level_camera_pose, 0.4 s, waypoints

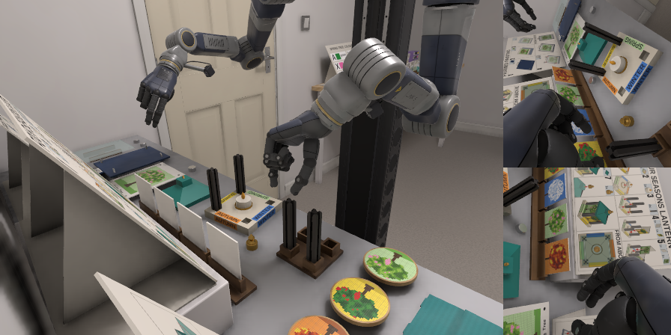R -276 215 800, -46 88 -9, 6 -6 -100, 22, tips 15 28 124, 24 65 125, 6 65 125, -10 40 66, -21 39 59. L 44 266 493, -29 90 -33, 71 -3 -71, 19, tips 15 -23 124, 15 -71 125, 6 -43 74, -10 -40 66, -21 -39 60. Base. Camera 1204, -3 42 91, 100 6 0
R431554450454588491506494400022t500500500i500500500m500500500r500500500l500500500 L511566373471590467571497429019t500500500i500500500m500500500r500500500l500500500 B500500500

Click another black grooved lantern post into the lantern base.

L512567372471590467570497429019r500500499
